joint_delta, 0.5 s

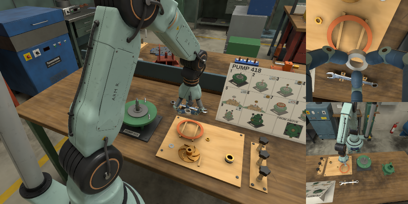R joints 17 15 112 3 44 -96, 407 -131 130, 1 -1 -100, 23 97 -1, 29, tips 0 -23 132, 19 11 132, -19 11 132. Torso joints 273. Base. Camera -199 -261 653, 71 35 -61, 43 -90 -2

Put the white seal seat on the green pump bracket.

R316412548473540791485t500504498i495495496m505497497
